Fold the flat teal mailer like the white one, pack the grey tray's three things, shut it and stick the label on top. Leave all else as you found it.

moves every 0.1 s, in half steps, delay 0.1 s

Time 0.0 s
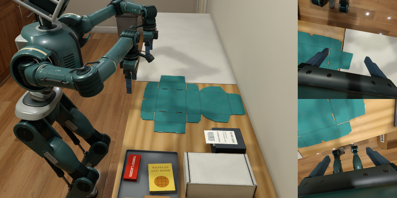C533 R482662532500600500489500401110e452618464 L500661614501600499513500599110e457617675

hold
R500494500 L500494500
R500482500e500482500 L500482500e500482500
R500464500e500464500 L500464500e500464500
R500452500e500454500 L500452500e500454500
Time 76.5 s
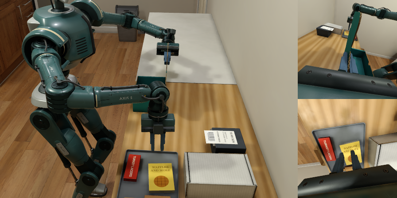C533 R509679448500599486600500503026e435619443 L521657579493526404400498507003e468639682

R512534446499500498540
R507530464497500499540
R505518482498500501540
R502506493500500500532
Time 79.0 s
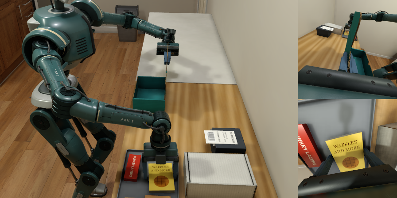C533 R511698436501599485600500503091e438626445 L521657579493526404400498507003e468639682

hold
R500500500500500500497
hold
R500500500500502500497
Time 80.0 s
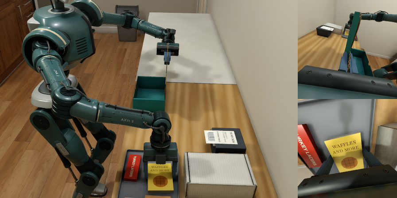C533 R511698436500599486600500503085e438626445 L521657579493526404400498507003e468639682

R500450500
R501418504
R497402516
R489410550
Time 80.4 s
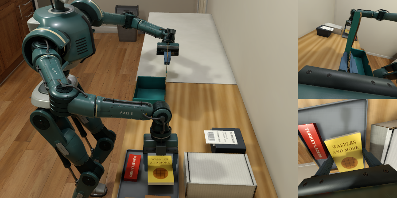C533 R511683437501599485600500503085e436621443 L521657579493526404400498507003e468639682

R479434585502502499500e487474492
R474464612502504499500e490484495
R469488624501504502500e500494500
R469502630501504502500
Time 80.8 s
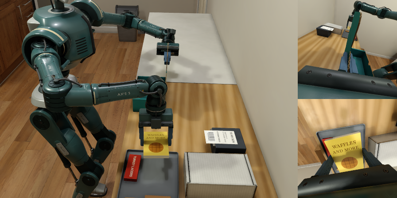C533 R507674455501599486600499501085e433617442 L521657579493526404400498507003e468639682

R470502632
R469502630501502502500
R469502630501504502500
R471502630e555502533
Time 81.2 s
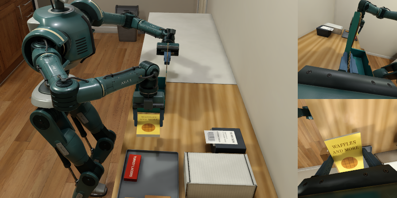C533 R500674482500599485600500499085e438618444 L521657579493526404400498507003e468639682

R471502630e562500541
R475502630502502499500e566504548
R482504630503504501500e576508564
R496504630501504502500
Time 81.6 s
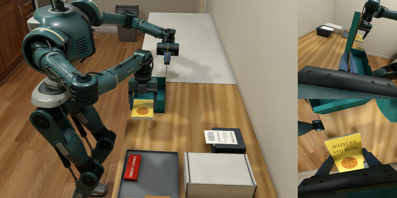C533 R494674513500599486600499496085e455620456 L521657579493526404400498507003e468639682

R509504632
R518508631500502500500
R520508626
R520508620502502499500
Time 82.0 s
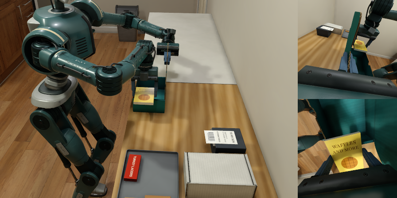C533 R496676537499599485600500495085e468621472 L521657579493526404400498507003e468639682

R520508611e541500600
R515506590
R513502565
R507502534
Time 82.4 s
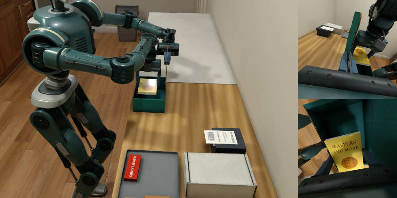C533 R500677560499599486600500494085e478622496 L521657579493526404400498507003e468639682

hold
R500500500
hold
R500502500
R500520500
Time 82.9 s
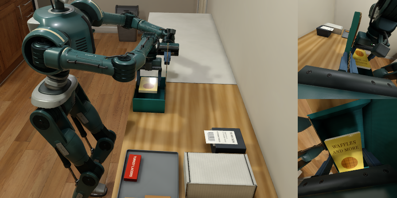C533 R500677561500599486600500494085e478622497 L521657579493526404400498507003e468639682

R500542500
R500556500
R501562497
R502562499
